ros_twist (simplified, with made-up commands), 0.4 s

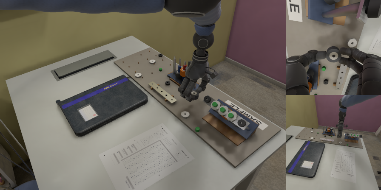R 515 -812 70, -6 4 -100, -82 57 7, 32, tips 0 -29 159, 15 26 160, -15 25 160. Base. Camera -230 -836 705, 72 25 -65, 27 -96 -7

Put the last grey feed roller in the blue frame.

twist: {linear: {x: 0.135, y: 0.065, z: 0.178}, angular: {x: 0.00, y: 0.01, z: -0.08}}
gripper: {position: 0.018}
thumb: {thumb_x: 0.000, thumb_y: 0.000, thumb_z: 0.000}
index: {index_x: 0.000, index_y: 0.000, index_z: 0.000}
middle: {middle_x: 0.000, middle_y: 0.000, middle_z: 0.000}
cmd_vel: {linear: {x: 0.000, y: 0.000}, angular: {z: 0.000}}
